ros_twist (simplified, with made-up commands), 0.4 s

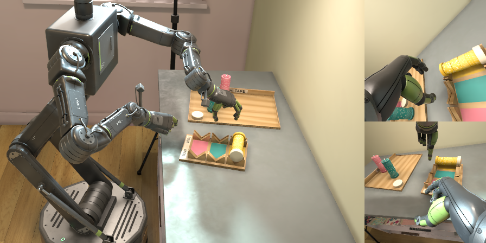R 343 -45 95, -6 71 -70, 100 8 0, 43, tips 15 7 124, 15 86 125, 6 44 74, -10 40 66, -22 39 60. L 572 14 127, 9 21 -97, -94 -29 -16, 61, tips 15 -9 125, 24 -84 125, 7 -84 125, -10 -40 66, -21 -39 60. Base. Camera 646 -1458 1081, -14 82 -56, 98 20 5

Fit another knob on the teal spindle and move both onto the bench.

right_twist: {linear: {x: 0.000, y: 0.000, z: 0.000}, angular: {x: 0.00, y: 0.00, z: 0.00}}
right_gripper: {position: 0.043}
right_thumb: {thumb_x: 0.000, thumb_y: 0.000, thumb_z: 0.000}
right_index: {index_x: 0.000, index_y: 0.000, index_z: 0.000}
right_middle: {middle_x: 0.000, middle_y: 0.000, middle_z: 0.000}
right_ring: {ring_x: 0.000, ring_y: 0.000, ring_z: 0.000}
right_little: {little_x: 0.000, little_y: 0.000, little_z: 0.000}
left_twist: {linear: {x: -0.140, y: 0.169, z: -0.004}, angular: {x: -0.26, y: 0.03, z: 0.60}}
left_gripper: {position: 0.061}
left_thumb: {thumb_x: 0.000, thumb_y: 0.000, thumb_z: 0.000}
left_index: {index_x: 0.000, index_y: 0.000, index_z: 0.000}
left_middle: {middle_x: 0.000, middle_y: 0.000, middle_z: 0.000}
left_ring: {ring_x: 0.000, ring_y: 0.000, ring_z: 0.000}
left_little: {little_x: 0.000, little_y: 0.000, little_z: 0.000}
cmd_vel: {linear: {x: 0.000, y: 0.000}, angular: {z: 0.000}}
